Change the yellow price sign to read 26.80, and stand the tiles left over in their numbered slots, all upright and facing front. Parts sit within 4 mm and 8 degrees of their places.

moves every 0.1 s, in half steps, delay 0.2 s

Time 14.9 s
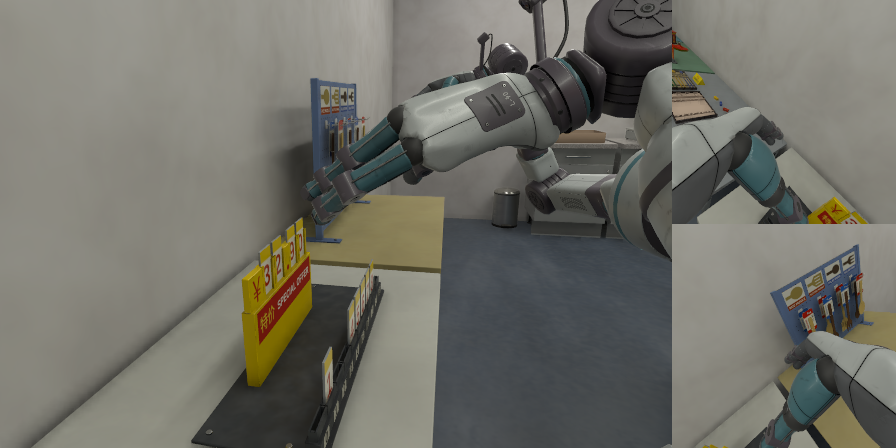C515 R561509557431559458452505588119t521486652i530630654m506630655e670570588 L514521365447560560574497568119t521513652i530370654m506370654e602563274

hold
L498500505498502501500t500497501i500503501m500504500
L495502516494504501500t500493501i500507501m500507500
L486506539484510504500t500490501i500510501m500510500
L478508563473518505500t500489500i500510500m500511500
L471512584465524506500t500490500i500509500m500511500
L467512599459528507500t500490500i500510500m500511500e444472553
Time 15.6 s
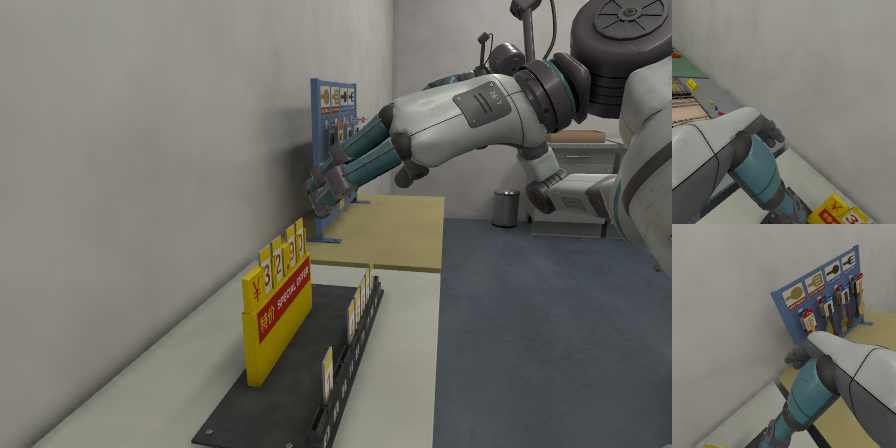C515 R561508557431559459452505588119t521486652i530630654m506630655e670570588 L512522371450565557578505562101t522503653i530382655m506381654e597562277

L464514606457530508500t500490500i500510500m500510500e442468558
L465514607455530509500t500489500i500510500m500510500e444466562
L465516607456530511500t500489500i500510500m500511500e445468568
L464514610458532510500t500490500i500511500m500511500e447466569
L464518610457532508500t500490500i500511500m500511500e449466573
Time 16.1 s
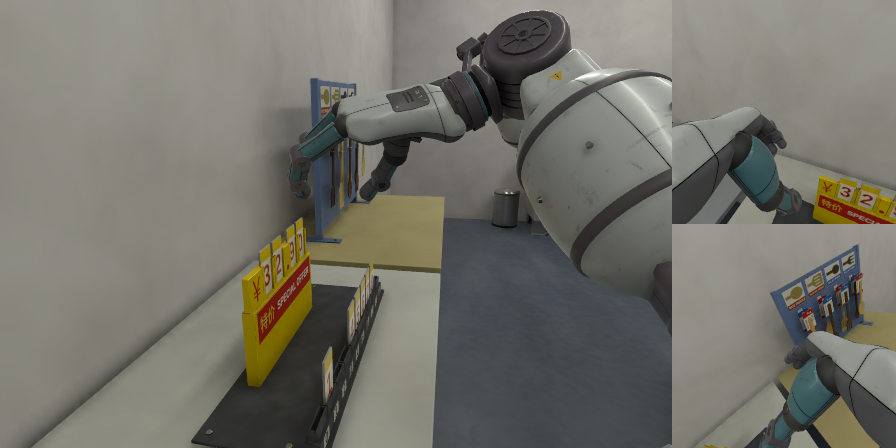C515 R561508557431559459452505588119t521486652i530630654m506630655e670570588 L503526397458581541590529534069t522487653i530398655m506398654e583554293

L465516609457530508500t500491500i500505500m500505500e453460575
L468514606458530510500t500493500i500505500m500505500
L469514598461528511500t500498500i500504500m500504500
L473514585466524508500t500502500i500502500m500501500
L479510569474520506500t500494499i500506499m500503499
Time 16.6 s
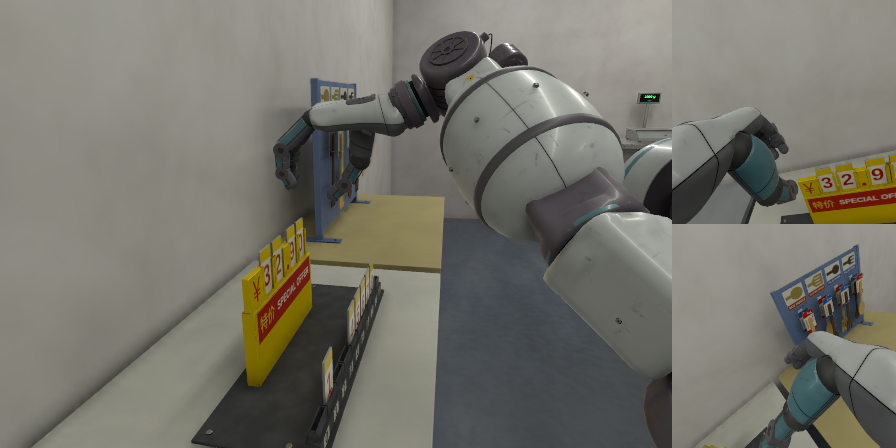C515 R561509558431559459452505588119t521486652i530630654m506630655e670570588 L494531422461590520591541496045t522475653i530409655m506409654e571545312

L486508547482514505500t500499500i500501500m500501500e485482537
L490506530488510504500t500496500i500503500m500502500e493482521
L496502513t500501500i500498500m500500501e496490511
hold
L500502500500500500500m500499500
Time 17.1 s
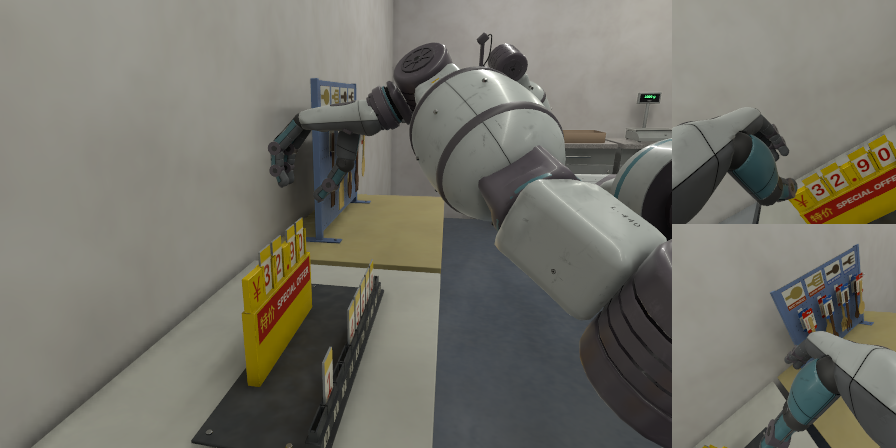C515 R561509558431559459452505588119t521486652i530630654m506630655e670570588 L491532433459591510588542479040t522472653i530413655m506411654e568541321

hold
hold
L495506503
L485514505
L469532509
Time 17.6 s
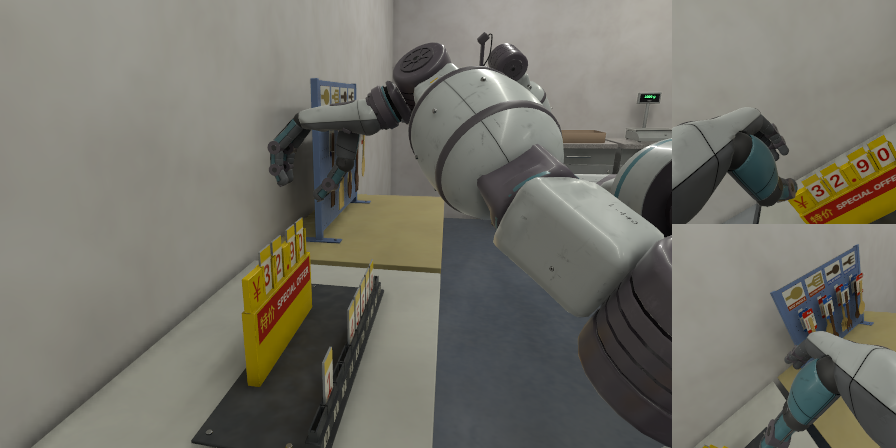C515 R561509557431559459452505588119t521486652i530630654m506630655e670570588 L490533434459591510588542479042t522473653i530411654m506410654e567540321

L454546512501502497500
L445564514
L444574517501500497500e492538520
L454582516e496540513
L467578510e499542507
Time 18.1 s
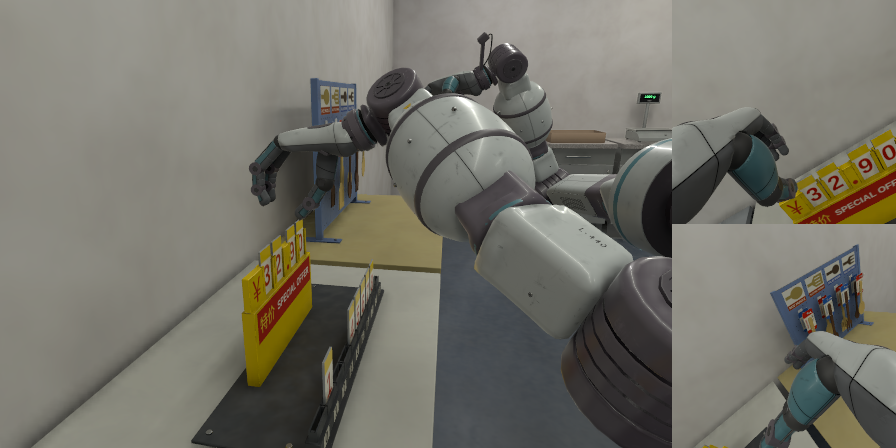C515 R561509557431559459452505588119t521486652i530630654m506630655e670570588 L480545437461592510589540478042t522473653i530411654m506410655e565547326

L479572504e502542499
L490566503e503538496
L496554502e504530494
L498538501
L500528500
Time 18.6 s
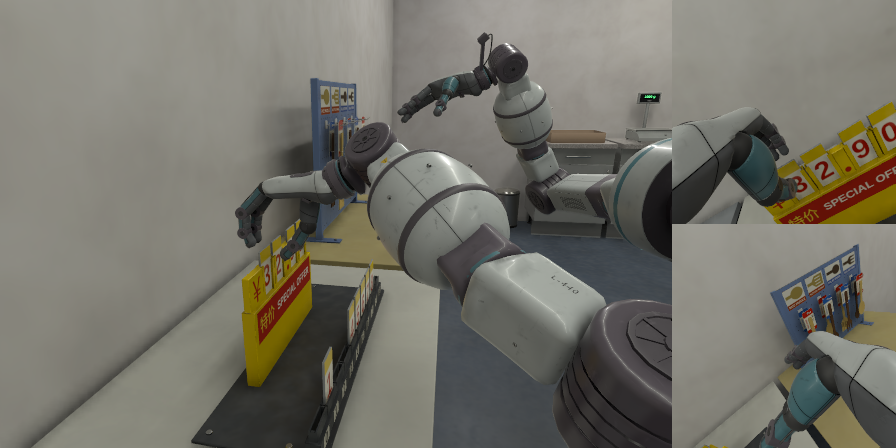C515 R561509557431559459452505588119t521486652i530630654m506630655e670570588 L475563438461592510589540478042t522473653i530411655m506410655e565557326

L502518499
hold
hold
hold
Lt499488501i501507501m500507500
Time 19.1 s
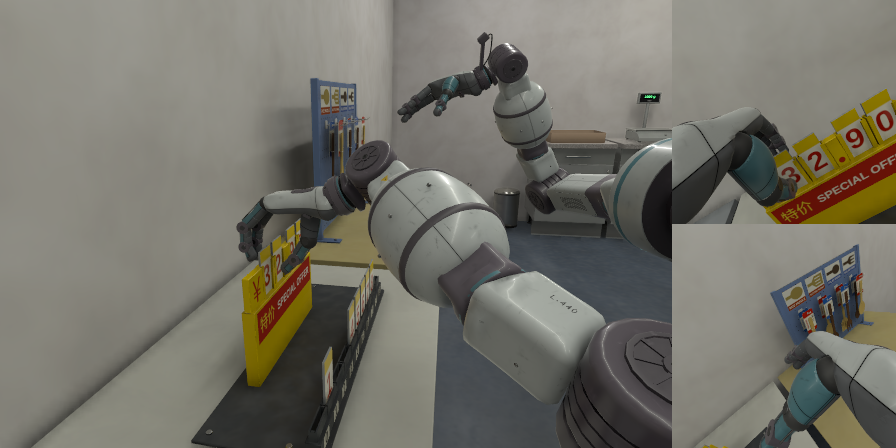C515 R561509557431559459452505588119t521486652i530630654m506630655e670570588 L475567438461592510589540478042t522473653i530411655m506410655e566559326

Lt500481498
Lt501480497i500507501m500506500
Lt503479495i499509499
Lt503482496i499508499
Lt503483495i500506499
Li500508499
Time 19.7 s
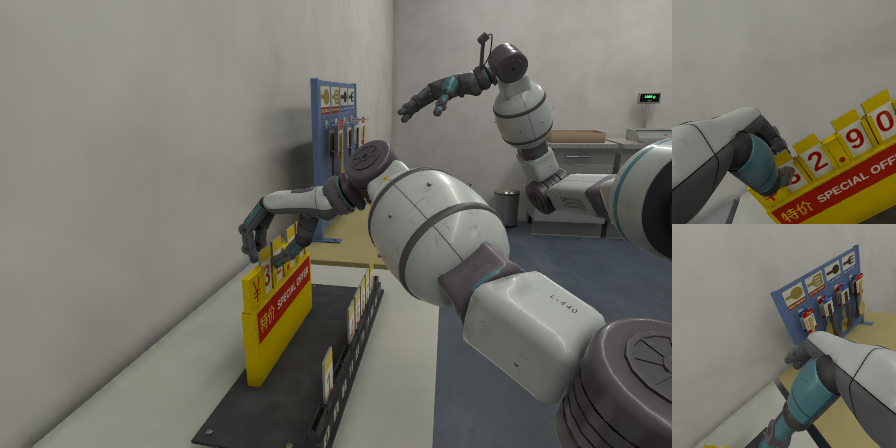C515 R561509557431559459452505588119t521486652i530630654m506630655e670570588 L475567438461592510589540478012t523451650i530420656m506418655e566559326

L500500500t502486495i500511498
Lt503482492i500512497
Lt503480491i500514496
Lt503478488
Lt503477487
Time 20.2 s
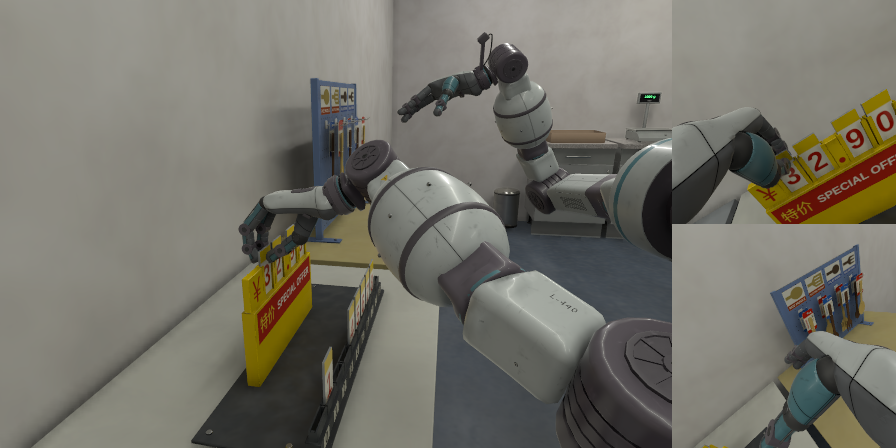C515 R561509557431559459452505588119t521486652i530630654m506630655e670570588 L475567438461592510589540478000t525439649i530422656m506418655e566559326

Lt503476486i499514496
L498494501
L498482501
L498460501
L497434499e496460504
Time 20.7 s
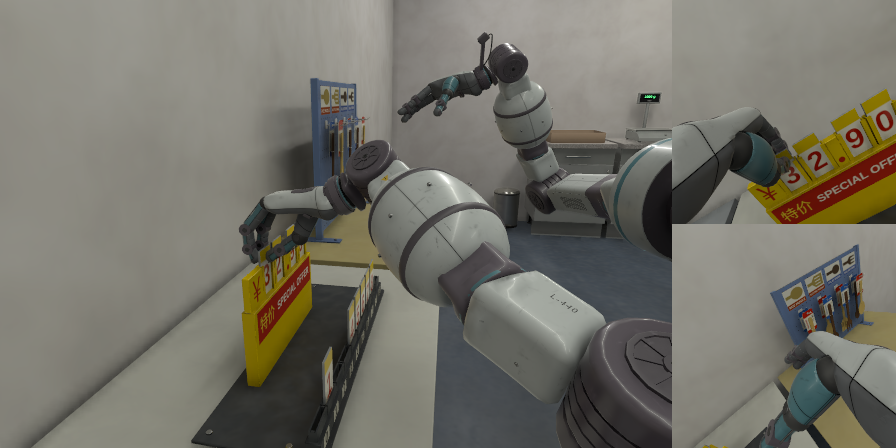C515 R561509557431559459452505588119t521486652i530630654m506630655e670570588 L475567438461592510589540478000t525438648i531421656m506418655e566559326

L496422500e494452510
L496424502t505480488m500502499e496454509
L506446499t505482489i499517495m500504498
L524478495t505485491i499519495m500506498
L545518486500502500500m500509497
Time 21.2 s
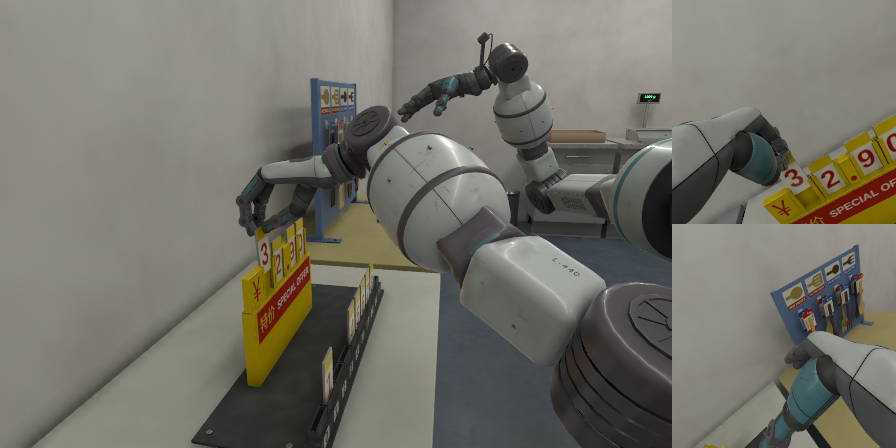C515 R561509557431559459452505588119t521486652i530630654m506630655e670570588 L475553438461592510589540479000t525432645i531418657m506415655e565551328

L559550479i499514496m500510496
L567572473m500512496e522544446
L571584473500500500500e526548444
L572588475e528550445
L572590475e529554452
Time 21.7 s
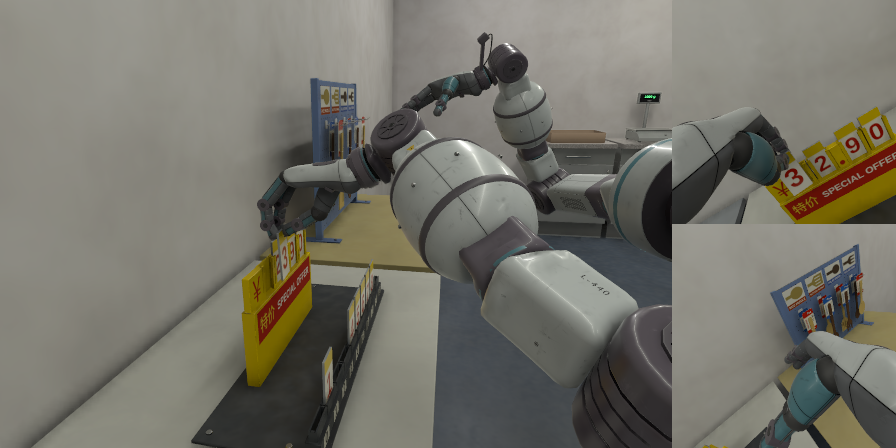C515 R561509557431559458452505587119t521486652i530630654m506630655e670570588 L488560434461591511589541478000t526432645i530416657m506419654e569557317

L568588475e529552456
L564584477e529550461
L555574481e526542467
L545560486e521534476
L531546491e515528486
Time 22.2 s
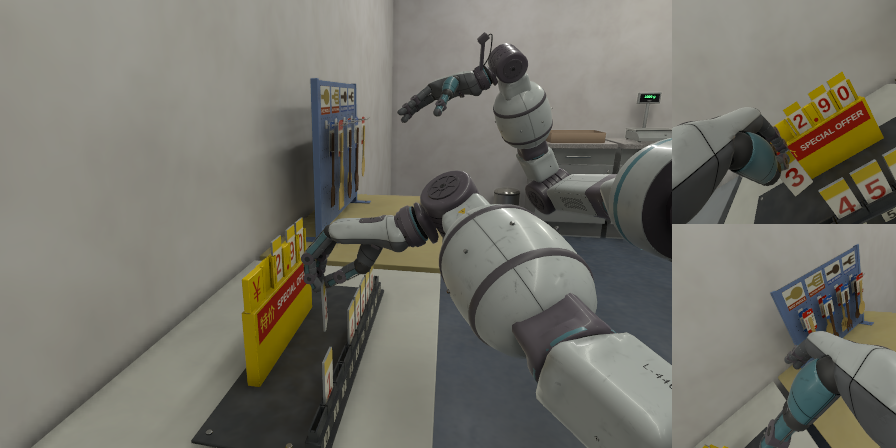C515 R561509557431559458452505587119t521486652i530630654m506630655e670570588 L504579428460591511589541478000t526432645i530416657m506420654e575568307

L514530497e508516494
L504522498
L498510501
hold
hold
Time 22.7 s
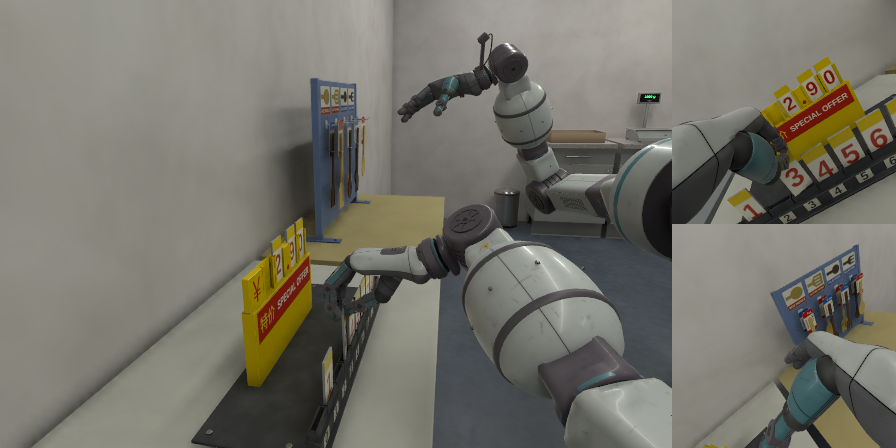C515 R561509558431559458452505588119t521486652i530630654m506630655e670570588 L510590426461591511589541478000t527432645i530416657m506420654e579575304

hold
L499502498499512503500
L500498496498524505500
L501494493498528505500
L499492494500524504500
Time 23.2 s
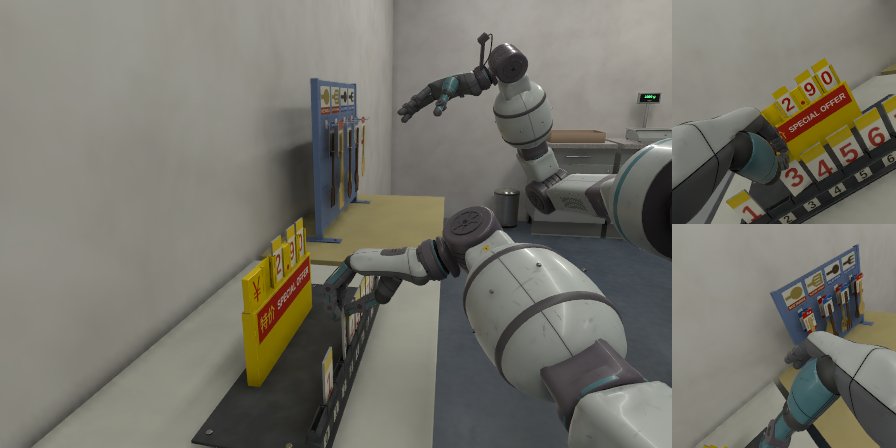C515 R561509558431559458452505588119t521486652i530630654m506630655e670570588 L510590426460591512587542473000t527432645i530416657m505420654e579575303

L500494496501514502500
L500498500
hold
hold
hold
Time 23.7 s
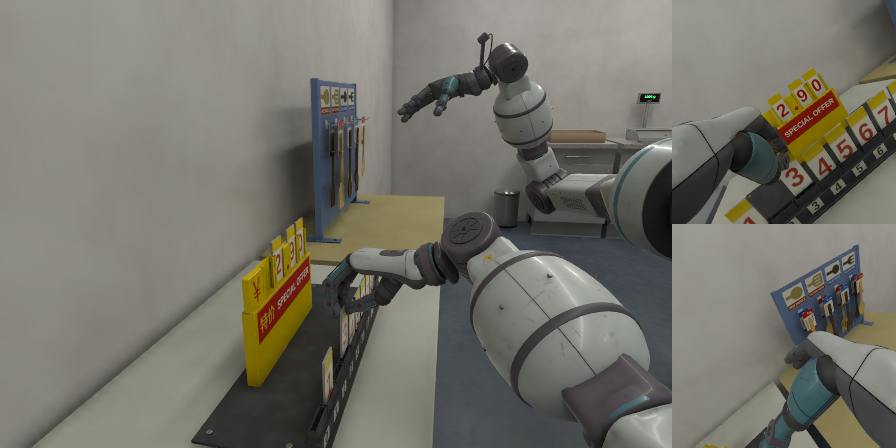C515 R561509558431559458452505588119t521486652i530630654m506630655e670570588 L511589426460590517581544462000t527432645i530416657m505420654e583574296

L499500498500502500500
L499504498
L499506498500504500500
L500508500
L500508500e501494497
L501510502e500498500
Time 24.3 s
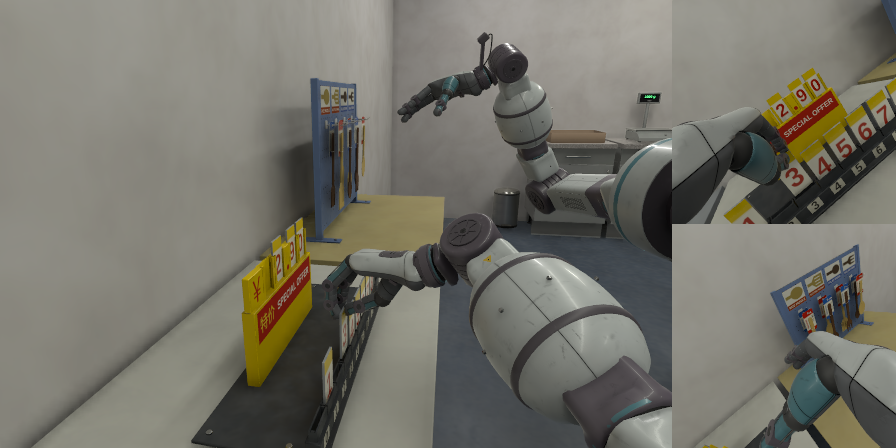C515 R561509557431559459452505588119t521486652i530630654m506630655e670570588 L510589426460590518581543460000t527432645i530416657m505420654e584574296

L500512500
L500516500
L497516499
L500512500
L500512500
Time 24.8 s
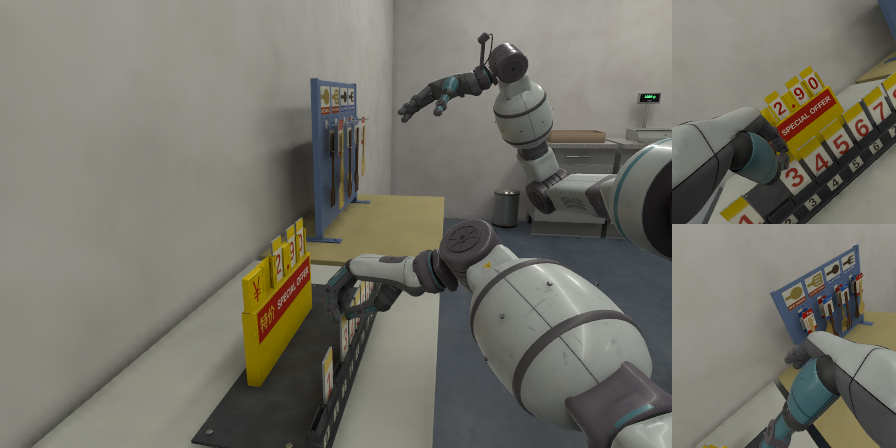C515 R561509558431559459452505588119t521486652i530630654m506630655e670570588 L511592426460590518581544460000t527432645i530416657m505420654e584575295

L500510500
L500510500
hold
hold
L498504501
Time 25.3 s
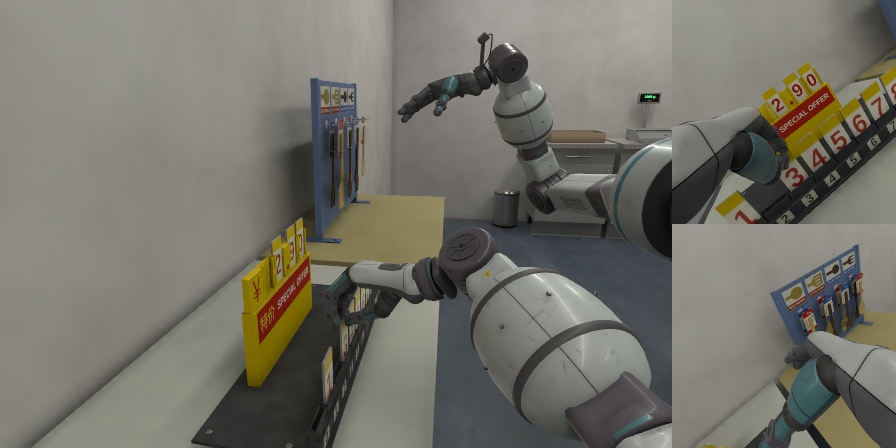C515 R561509557431559459452505588119t521486652i530630654m506630655e670570588 L511595425460590518581544460000t527432645i530416657m505420654e585577295

hold
Lt496514506i500498500m500491500
Lt493527509i500497500m500493499
Lt492528509i500496500m501493498
Lt495520505m500493500
Lt500499500i500498499m500496501
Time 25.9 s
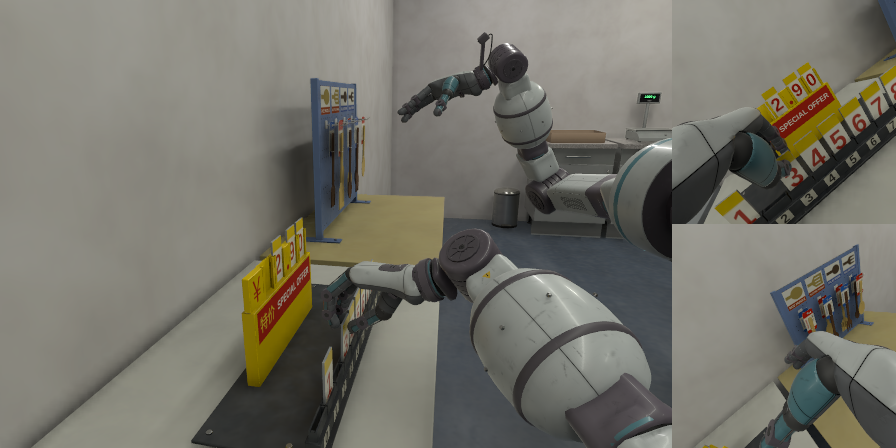C515 R561509557431559459452505588119t521486652i530630654m506630655e670570588 L511595426460590518581543460015t522449652i530414657m506413653e585577295

Lt502490498i500497499m500499502
Lt503489498
Lt502493499i499499499
Lt501497499
hold
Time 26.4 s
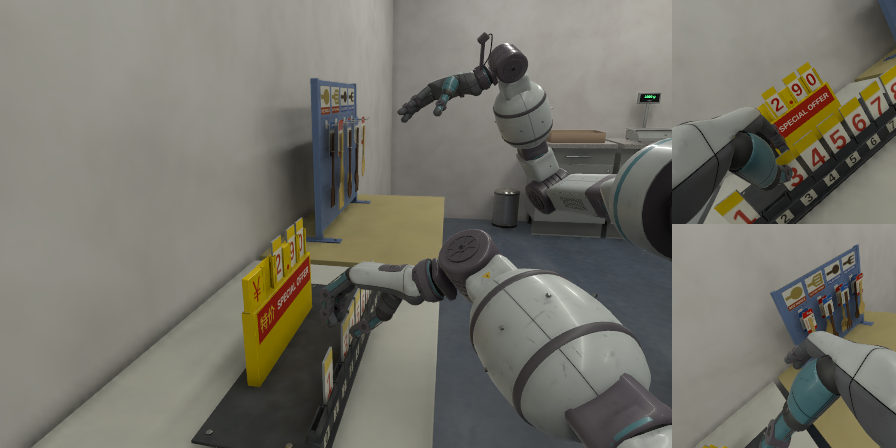C515 R561509557431559459452505588119t521486652i530630654m506630655e670570588 L510595426460590518581544460019t522449652i530409656m506410654e585577295

Li500500499
hold
hold
hold
hold
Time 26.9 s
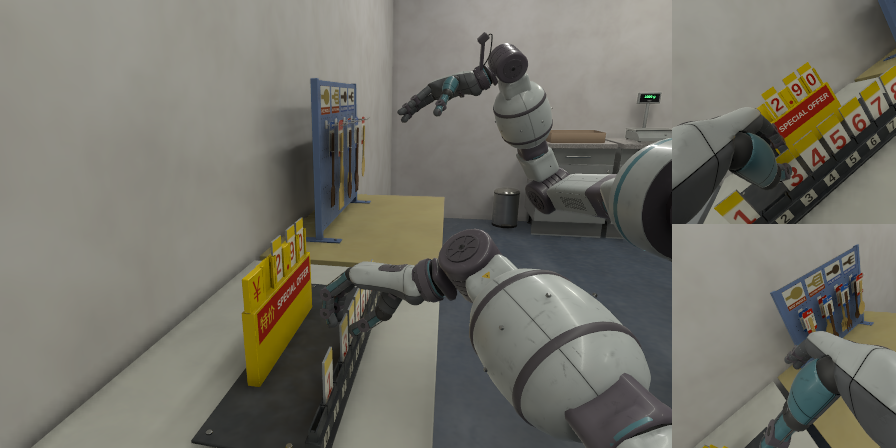C515 R561509557431559459452505588119t521486652i530630654m506630655e670570588 L510595426460590518581544460017t522448652i530410654m506410654e585577295

L500488500
L500472500
L495446503500498500500e486464507
L487428506e479454513
L470414520499494498500e465448533
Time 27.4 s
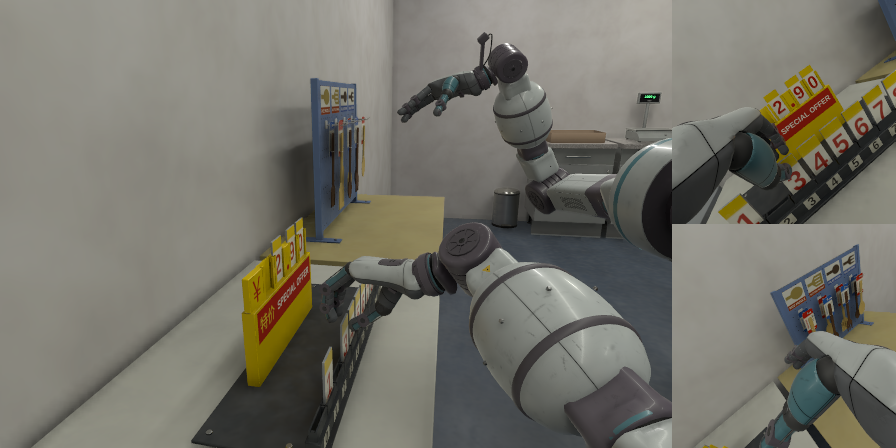C515 R561509557431559459452505588119t521486652i530630654m506630655e670570588 L510591426460590518581544460018t522448652i530410654m506410654e585576295

L453414535499492498500e454448555
L439418553499490498500e445446577
L437426561501488497500e446450588
L436430568502486499500e448450593
L436436568502486499500
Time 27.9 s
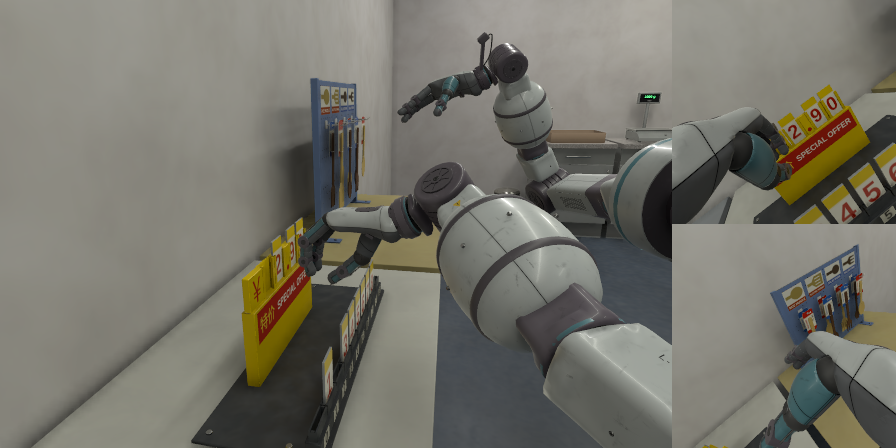C515 R561509558431559459452505588119t521486652i530630654m506630655e670570588 L498569435461591515584542466018t522448652i530410654m506410654e573561310

L435448566500486500500
L436460559500488500500
L444486544500490500500
L454512528503492501500
L473536514e496514518
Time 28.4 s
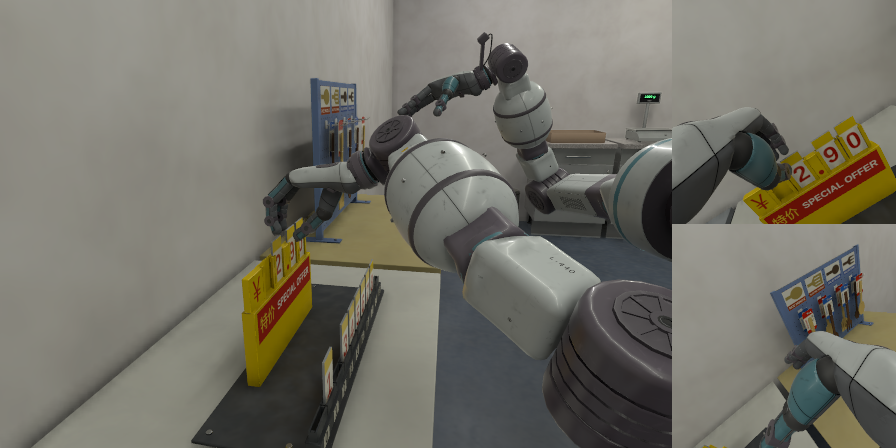C515 R561509558431559459452505588119t521486652i530630654m506630655e670570588 L482558450462592511588540475018t522448652i530410654m506410654e563552333

L488548504501498502500
L499542498
L500530500
L500512500
hold
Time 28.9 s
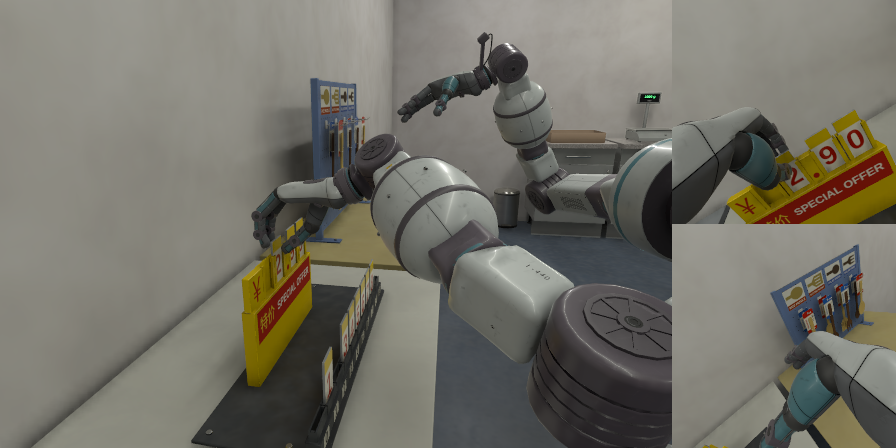C515 R561509557431559459452505588119t521486652i530630654m506630655e670570588 L479566452461591511589540478018t522448652i530410654m506410654e563555335

hold
hold
Lt503486494i501507501m500508500
hold
Li500507501
Li499508500
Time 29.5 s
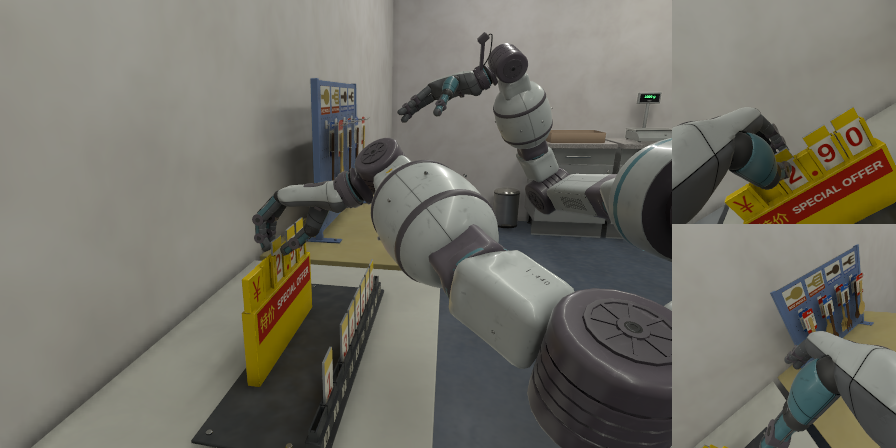C515 R561509557431559459452505588119t521486652i530630654m506630655e670570588 L479567452461591511589541478007t524441649i530413655m506414655e563557335

Lt501494497i499508499m500503499
Lt502492496i500509499m500504499
Lt502489495i500510499m499504499
Lt503487493m499505499
Lt503485492
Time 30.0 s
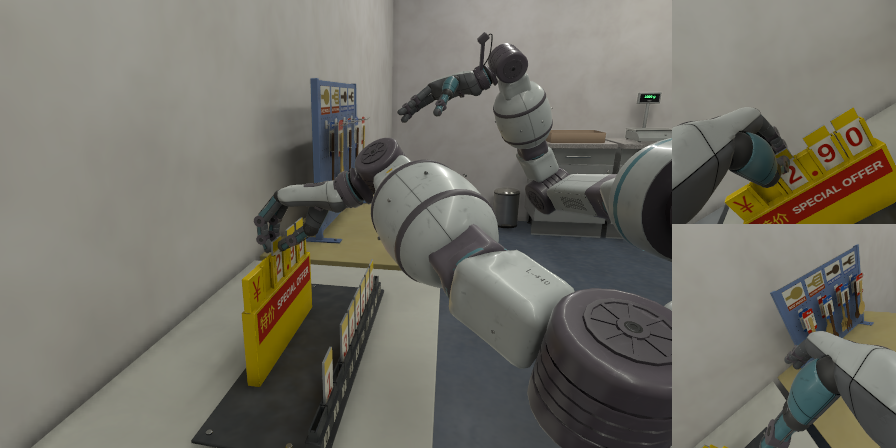C515 R561509557431559459452505588119t521486652i530630654m506630655e670570588 L479567452461591511589541478000t525436647i530419656m506417655e563556335

Lt503484492
hold
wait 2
L500492500
L500480500
L500458500
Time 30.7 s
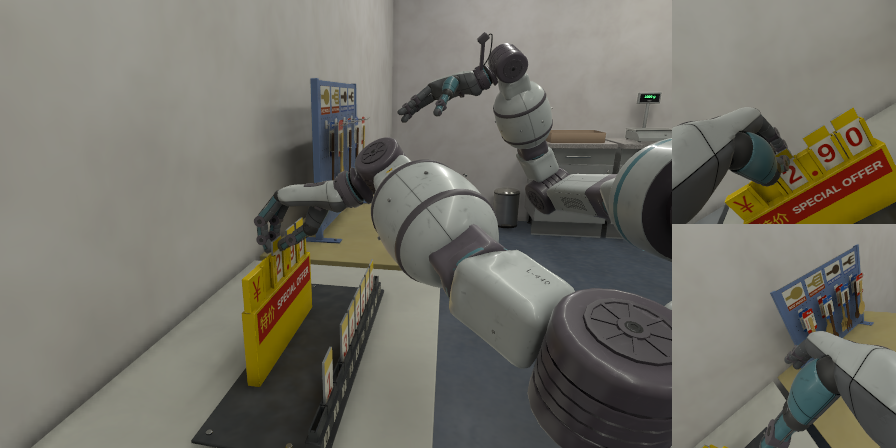C515 R561509557431559459452505588119t521486652i530630654m506630655e670570588 L479567452461591511589540478000t525435647i530418657m505418655e563556335

L501438502e497464508
L501426502e496454511
L499426498e497454508
L496442488e501466497
L494456474
